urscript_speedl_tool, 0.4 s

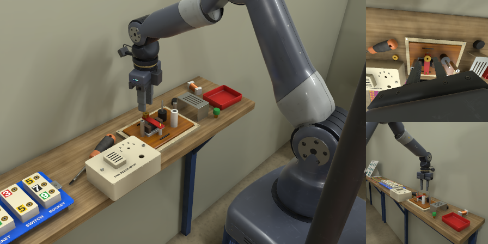R -82 622 978, -1 100 0, 37 0 93, 34. Base. Camera 720, 2 57 82, 100 -4 0

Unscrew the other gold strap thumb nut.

speedl(in_tool([0.000, 0.002, 0.002, 0.00, 0.00, 0.05]), a=5)
rq_move(177)
set_base([0.000, 0.000, 0.000])
